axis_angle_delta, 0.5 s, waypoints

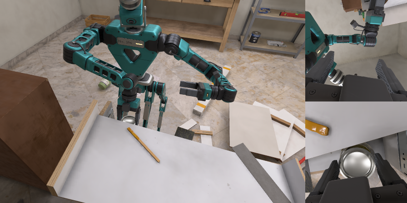R 452 105 150, 27 0 -96, -1 -100 -1, 79. L 314 330 307, 9 -100 3, 93 10 36, 94. Camera 976 353 846, -69 -17 -70, -26 96 3

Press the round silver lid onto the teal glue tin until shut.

right position: 0.5 0.0 -0.9; rotation: -0.95 0.25 0.17 0.4; gripper: 6.9
left position: 0.0 0.0 0.0
